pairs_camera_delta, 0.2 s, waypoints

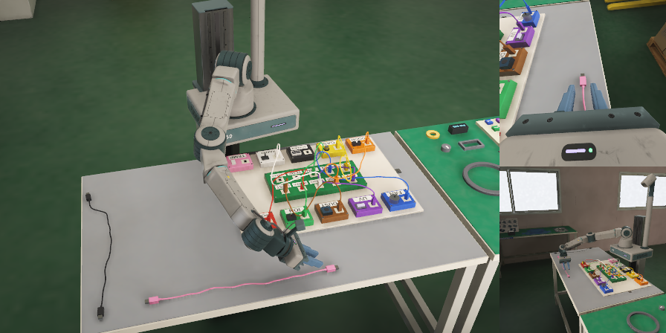R 192 267 1565, 76 38 53, 24 60 -77, 29. Base. Camera 1241, 0 -79 -62

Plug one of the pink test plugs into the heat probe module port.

position x=+0 y=+0 z=+0 rotation rx=+0.0 ry=+0.0 rz=-0.1 | base forward=+0 left=+0 turn_left=+0.0
